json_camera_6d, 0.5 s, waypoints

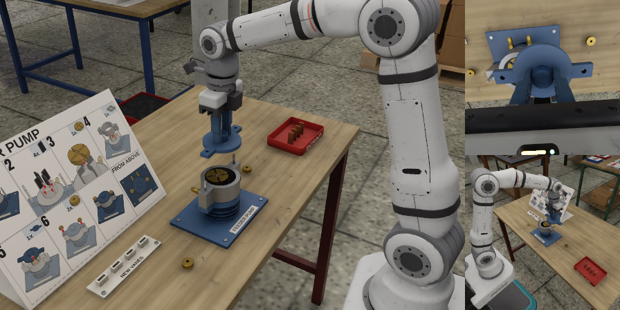R -25 -49 1054, 0 84 55, 52 -47 72, 30. Camera 725, 0 -84 -55
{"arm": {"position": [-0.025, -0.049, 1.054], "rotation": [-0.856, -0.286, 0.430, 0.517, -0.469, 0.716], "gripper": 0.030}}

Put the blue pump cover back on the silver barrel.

{"arm": {"position": [-0.031, 0.000, 1.019], "rotation": [-0.860, -0.285, 0.423, 0.510, -0.462, 0.725], "gripper": 0.000}}
